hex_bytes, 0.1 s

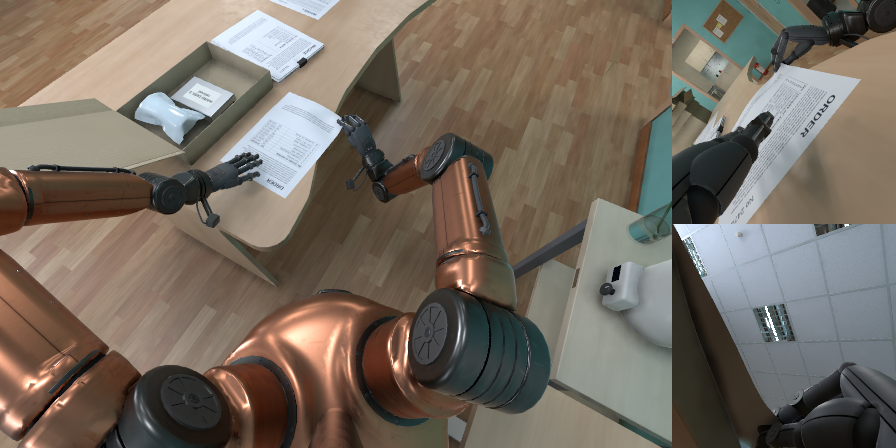R 17 646 627, -57 17 81, -10 -99 13, 0, tips 14 37 105, 19 45 106, 4 42 106, -11 38 102. L -235 652 418, 11 98 18, -55 21 -81, 25, tips 47 -87 62, 23 -120 82, 3 -128 86, -15 -121 82. Camera 1401, 0 90 44, 100 0 0

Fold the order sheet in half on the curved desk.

7FD81A7FD7DA7EF7A2FF68008008008008008008008008008008008007E88367FC800800800B16800800800800800800800800800800800800
